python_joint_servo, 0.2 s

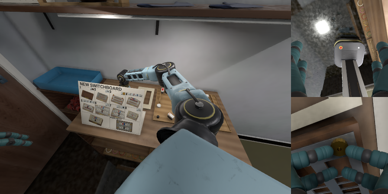R joints 79 55 -101 64 -87 64 94, 551 -424 43, 8 1 -100, -9 100 0, 15, tips 18 -15 107, 19 15 107, -19 10 106, -19 -10 106. L joints 118 30 -115 84 -65 83 -42, 522 143 271, 0 0 -100, 0 -100 0, 112, tips 19 66 131, 19 -66 131, -19 -66 131, -19 66 131. Torso joints 704. Base. Head -54 46. Camera 99 -65 626, 40 -57 -72, -81 -58 0
right.servo_j([1.375, 0.953, -1.770, 1.113, -1.521, 1.114, 1.640])
right.gripper.move(0.015)
right.move_thumb(0.018, -0.015, 0.107)
right.move_index(0.019, 0.015, 0.107)
right.move_middle(-0.019, 0.010, 0.106)
right.move_ring(-0.019, -0.010, 0.106)
left.servo_j([2.052, 0.520, -2.003, 1.473, -1.140, 1.448, -0.736])
left.gripper.move(0.112)
left.move_thumb(0.019, 0.066, 0.131)
left.move_index(0.019, -0.066, 0.131)
left.move_middle(-0.019, -0.066, 0.131)
left.move_ring(-0.019, 0.066, 0.131)
torso.move(0.704)
base.move(0.000, 0.000, 0.000)
head.move(-0.949, 0.799)

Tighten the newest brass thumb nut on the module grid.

right.servo_j([1.366, 0.941, -1.775, 1.091, -1.531, 1.106, 1.837])
right.gripper.move(0.000)
right.move_thumb(0.018, -0.012, 0.107)
right.move_index(0.019, 0.011, 0.107)
right.move_middle(-0.019, 0.010, 0.107)
right.move_ring(-0.019, -0.010, 0.105)
left.servo_j([2.049, 0.514, -2.002, 1.463, -1.139, 1.450, -0.739])
head.move(-0.946, 0.799)
